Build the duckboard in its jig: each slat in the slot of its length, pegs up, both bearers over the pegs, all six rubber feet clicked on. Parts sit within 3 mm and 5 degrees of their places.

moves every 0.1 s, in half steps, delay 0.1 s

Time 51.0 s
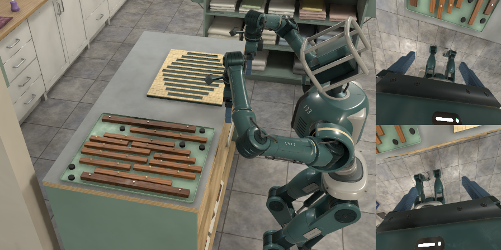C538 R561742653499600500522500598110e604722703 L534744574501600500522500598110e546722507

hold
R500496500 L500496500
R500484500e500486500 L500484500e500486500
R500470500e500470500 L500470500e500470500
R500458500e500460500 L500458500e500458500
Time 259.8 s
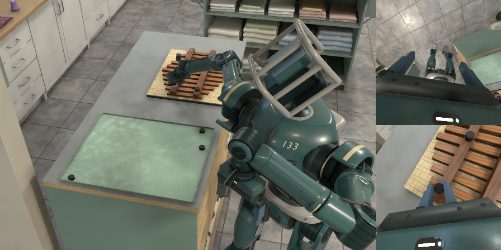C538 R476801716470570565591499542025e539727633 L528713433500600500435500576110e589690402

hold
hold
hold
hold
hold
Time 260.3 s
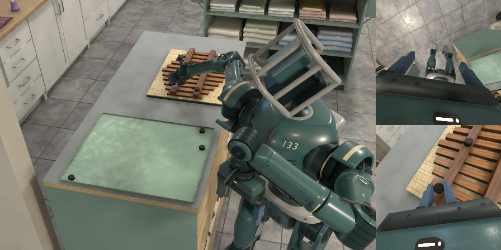C538 R476801716468566568591500542025e540727633 L528713433500600500435500576110e589690402

hold
R502512498508500502500
R506522494512500504500
R506522496510500504500
R500516500
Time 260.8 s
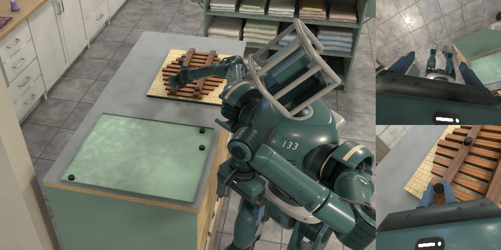C538 R477805715467562571591499543025e544734632 L528713433500600500435500576110e589691402

R496510506
R494508510498500500500
R496510510488500496500
R498512506478500490500e456464508
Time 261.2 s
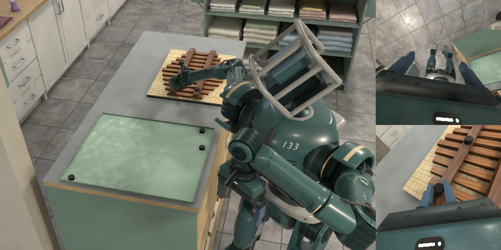C538 R476805716467564570591500543025e540733633 L528713432500600500435500576110e589691402

R500514502474502486500
R500516498474502488500
R500516496480500490500
hold
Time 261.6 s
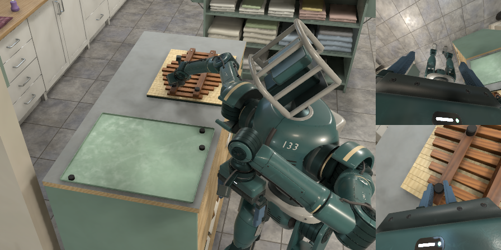C538 R476806717473577559591500542025e533730633 L528714432500600500435500576110e589691402

hold
hold
R500498498498500500500
R500482504504500502500
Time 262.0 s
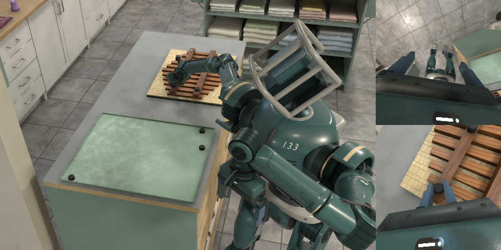C538 R476806716474578557591500542025e533730633 L528714433500600500435500576110e589691402

R502476504514502504500
R504486498522502508500
R500490498524498512500
R496490502522498512500
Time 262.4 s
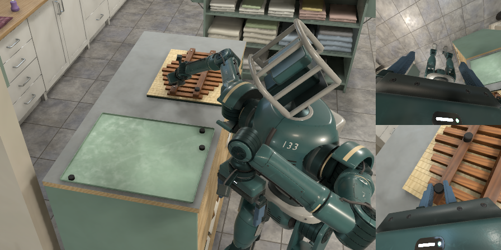C538 R477802717470567567591499542025e537725634 L528713433500600500435500576110e589691402

R496492502516500508500e530526496
R498496502508500504500
hold
hold
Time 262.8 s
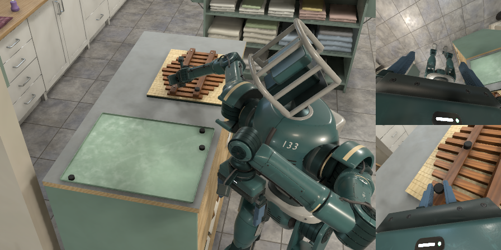C538 R476801717467561572591500542025e541729633 L528713433500600500435500576110e589691402

hold
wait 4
R500508494510500504500
R502514488520500508500
R502514492516500508500
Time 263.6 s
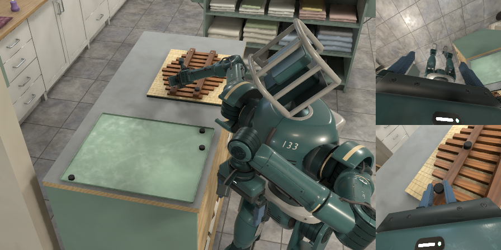C538 R476803716466555576591499542025e545736632 L528713433500600500435500576110e589691402

R500514498
R496510506
R494506512498500498500
R496506508488500494500
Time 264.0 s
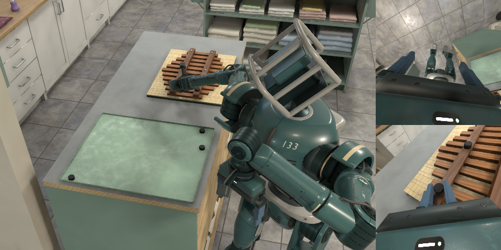C538 R476805716465553577591499542025e545740631 L528713432500600500435500576110e589691402

R500510502478500490500
R502514498476500488500
R504518496478500488500
R504518494480502490500
